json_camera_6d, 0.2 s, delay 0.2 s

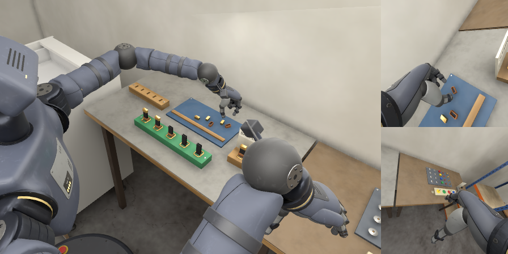R 194 173 525, -3 75 66, 97 -12 19, 96, tips 15 -12 123, 21 106 124, 4 106 125, -13 107 122, -28 104 102. L 155 -52 1158, -4 76 65, -94 20 -28, 19, tips 15 -23 125, 15 -70 125, 6 -43 74, -10 -40 66, -22 -39 59. Base. Camera 802, 3 -75 -66
{"right": {"position": [0.194, 0.173, 0.525], "rotation": [-0.222, -0.649, 0.728, 0.975, -0.122, 0.189], "gripper": 0.096, "thumb": [0.015, -0.012, 0.123], "index": [0.021, 0.106, 0.124], "middle": [0.004, 0.106, 0.125], "ring": [-0.013, 0.107, 0.122], "little": [-0.028, 0.104, 0.102]}, "left": {"position": [0.155, -0.052, 1.158], "rotation": [0.345, 0.622, -0.703, -0.938, 0.199, -0.284], "gripper": 0.019, "thumb": [0.015, -0.023, 0.125], "index": [0.015, -0.070, 0.125], "middle": [0.006, -0.043, 0.074], "ring": [-0.010, -0.040, 0.066], "little": [-0.022, -0.039, 0.059]}, "base": [0.000, 0.000, 0.000]}

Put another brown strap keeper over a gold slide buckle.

{"right": {"position": [0.193, 0.173, 0.524], "rotation": [-0.222, -0.649, 0.728, 0.974, -0.122, 0.189], "gripper": 0.096, "thumb": [0.015, -0.012, 0.123], "index": [0.021, 0.106, 0.124], "middle": [0.004, 0.106, 0.125], "ring": [-0.013, 0.107, 0.122], "little": [-0.028, 0.104, 0.102]}, "left": {"position": [0.159, -0.035, 1.181], "rotation": [0.379, 0.623, -0.685, -0.925, 0.225, -0.307], "gripper": 0.016, "thumb": [0.015, -0.025, 0.124], "index": [0.015, -0.068, 0.125], "middle": [0.006, -0.044, 0.074], "ring": [-0.010, -0.040, 0.066], "little": [-0.021, -0.039, 0.059]}, "base": [0.000, 0.000, 0.000]}
